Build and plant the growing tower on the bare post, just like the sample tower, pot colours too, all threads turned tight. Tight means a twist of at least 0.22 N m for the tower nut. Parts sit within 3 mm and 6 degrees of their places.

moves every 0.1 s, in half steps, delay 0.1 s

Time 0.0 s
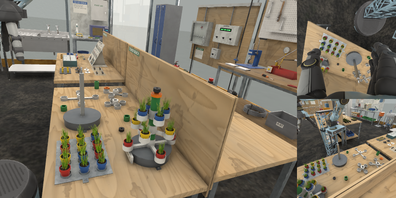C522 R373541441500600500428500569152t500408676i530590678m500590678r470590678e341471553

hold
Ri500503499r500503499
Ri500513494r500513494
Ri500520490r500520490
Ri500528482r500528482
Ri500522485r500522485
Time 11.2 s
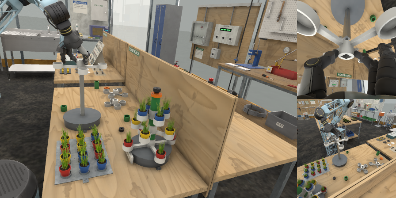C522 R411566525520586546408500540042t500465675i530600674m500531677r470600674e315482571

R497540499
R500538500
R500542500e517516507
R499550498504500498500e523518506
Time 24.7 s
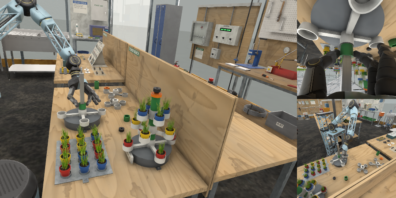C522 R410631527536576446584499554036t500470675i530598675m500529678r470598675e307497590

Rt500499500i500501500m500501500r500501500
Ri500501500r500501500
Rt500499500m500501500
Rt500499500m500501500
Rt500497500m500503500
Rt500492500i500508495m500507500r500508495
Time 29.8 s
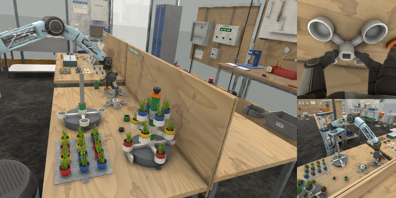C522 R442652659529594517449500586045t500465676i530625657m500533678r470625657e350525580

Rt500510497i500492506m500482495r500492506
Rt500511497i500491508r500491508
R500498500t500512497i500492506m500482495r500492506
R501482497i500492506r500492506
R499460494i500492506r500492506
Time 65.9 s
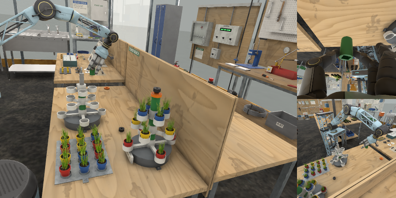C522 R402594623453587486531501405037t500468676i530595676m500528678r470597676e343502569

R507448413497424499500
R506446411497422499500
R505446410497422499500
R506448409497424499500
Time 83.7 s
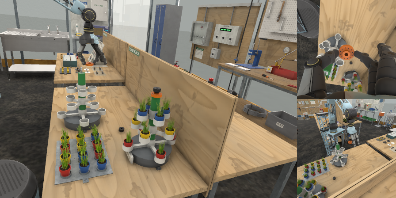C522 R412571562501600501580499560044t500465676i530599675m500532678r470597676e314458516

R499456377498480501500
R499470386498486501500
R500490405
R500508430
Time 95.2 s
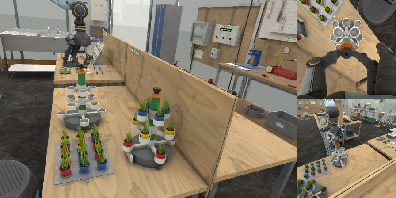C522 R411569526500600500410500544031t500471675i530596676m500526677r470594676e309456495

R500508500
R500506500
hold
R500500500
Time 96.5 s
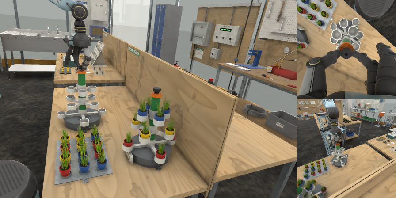C522 R411570526500600500430500571031t500472675i530595676m500526677r470595676e309456497

R500502500500588500500i500499500
R500502500500588500500r500499500
R500502500500588500500i500499501
R500502500500588500500
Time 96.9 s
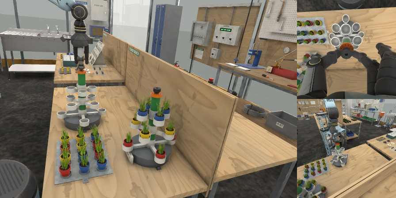C522 R411570526500600500479500598030t500472675i530595676m500525677r470595676e309455499

R500502500500588500500
R500502500500588500500
R500502500500586500500
R500502500500586500500
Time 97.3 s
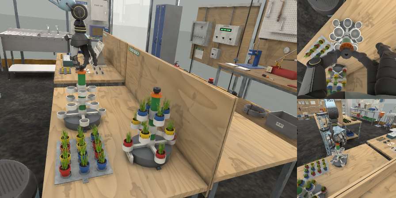C522 R411570526500600500543500590030t500472675i530595676m500525677r470595676e308455501

R501502502500588500500
R501502502500588500500
R500502500500588500500
R500502500500588500500
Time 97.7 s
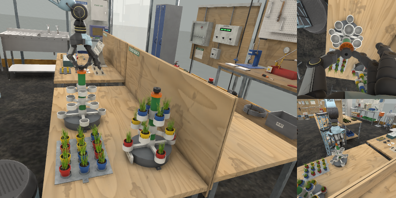C522 R411570526500600500592500539030t500472675i530595676m500525677r470595676e307455504

R500502500500588500500e501500502
R500502500500586500500
R500502500502586499500
R501502502502588499500
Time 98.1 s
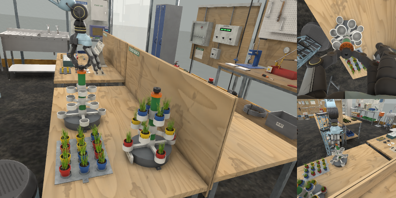C522 R411570526500600500597500476030t500472675i530595676m500525677r470595676e307455505

R500502500500586500500
R501502502501584502500
R501502502500584500500
R500502500500584500500
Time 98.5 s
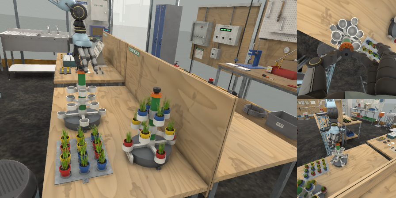C522 R411570526500600501564501423030t500472675i530595676m500525677r470595676e307455507

R501502502500584500500
R500502500500584500500
R500502500500584500500
R501502502500584500500
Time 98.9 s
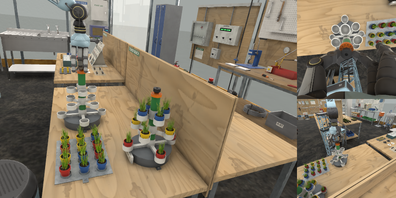C522 R411570526500600500515500401030t500472675i530595676m500525677r470595676e306455509

R501502502500586500500
R501502502500586500500
R500502500500584500500
R500502500500584500500
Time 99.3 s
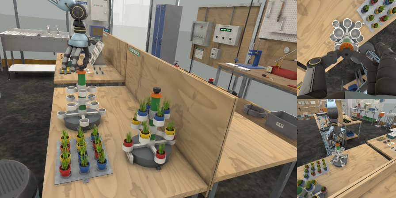C522 R411570526501600500453500412030t500472675i530595676m500526677r470595676e306455511

R501502502500580500500t500510497m500484495e501500502
R500502500500556500500t500503499m500495499
R500502500500530500500t500499500m500500501
R500502500500512500500m500501500
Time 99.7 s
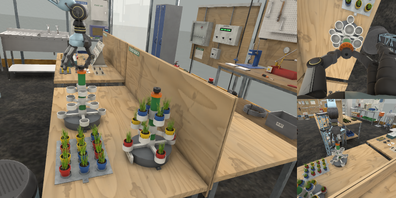C522 R411570526501600500413500450031t500471675i530595676m500526677r470595676e305455512

Rt500499500
Rt500499500m500501499
R500500500500500500500t500497500m500502500
Rt500496500m500504500
Rt500496500m500503500
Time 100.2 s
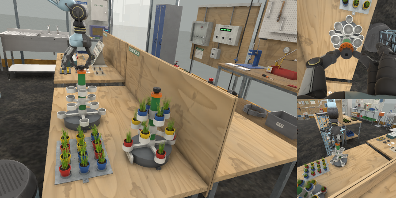C522 R411570526501600500412500453036t500469675i530595676m500529678r470595676e306455512

Ri500514493m500503500r500513493
R500500500500494500500i500520489r500520489
R500500500500484500500i500520488
R500500500500466500500i500515489r500514490
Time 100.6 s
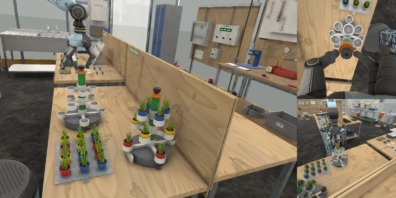C522 R411570526501600500412500452042t500466675i530605671m500532678r470605671e306455512

R500498500500440500500i500512491r500512491
R500498500500422500500i500509493r500510492
R500500500500416500500
R499500498500416500500
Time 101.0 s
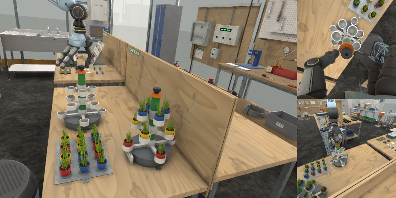C522 R411570526501600500438500422043t500466675i530623659m500532678r470622659e306455511

R500500500500416500500
R500500500500416500500
R500500500500416500500
R500500500500416500500
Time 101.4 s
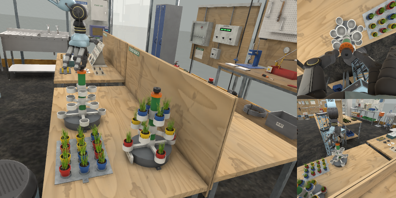C522 R411570526500600500495500400043t500466675i530624657m500532678r470624657e306455509

R500500500500416500500
R500500500500416500500
R500500500500416500500
R499500498500416500500
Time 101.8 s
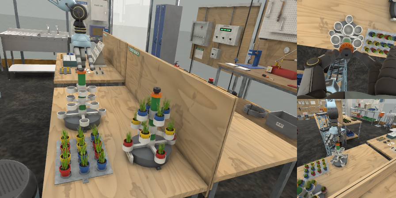C522 R411570526500600500555500416043t500466675i530624657m500532678r470624657e307455507

R500500500500416500500
R500500500500416500500
R500500500500416500500
R500500500500416500500e503502485
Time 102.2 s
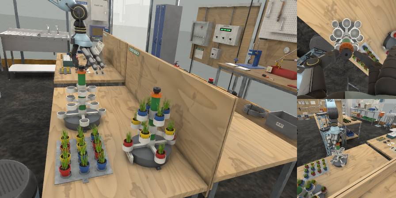C522 R411570526500600500596500472043t500466675i530624657m500532678r470624657e307455505

R500500500500416500500
R499500498500416500500
R500500500500416500500
R500500500500416500500
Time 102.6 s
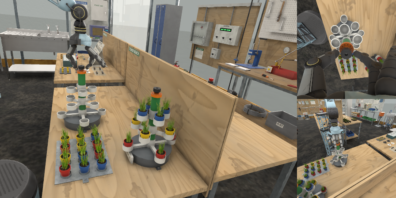C522 R411570526500600500597500526043t500466675i530624657m500532678r470624657e308455503

R500500500500416500500
R500500500500416500500
R500498500500416500500
R500498500500416500500
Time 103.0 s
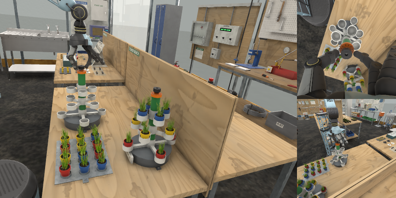C522 R411570526500600500557500582043t500466675i530624657m500532678r470624657e308455501

R498500501500416500500
R500500500500416500500
R500500500500416500500
R500500500500416500500
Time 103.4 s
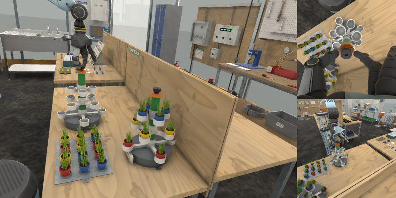C522 R411570526500600500505500600043t500466675i530624657m500532678r470624657e308455500

R500500500499416498500e502500483
R500500500499414498500
R501500497500414500500
R500500500500414500500
